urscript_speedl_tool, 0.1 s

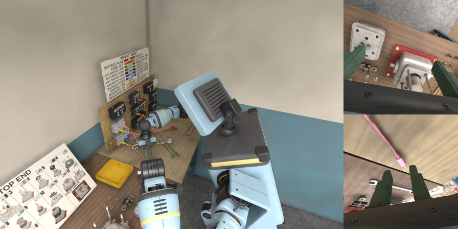R -109 805 797, 20 89 -41, 90 0 44, 29. L -45 642 371, 0 100 0, -27 0 -96, 110. Base. Camera 870, 2 52 85, 100 -4 0

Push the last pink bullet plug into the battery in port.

speedl(in_tool([0.000, 0.007, 0.013, 0.00, 0.00, 0.00]), a=5) # right
rq_move(188) # right
speedl(in_tool([0.000, 0.000, 0.000, 0.00, 0.00, 0.00]), a=5) # left
rq_move(0) # left
set_base([0.000, 0.000, 0.00])
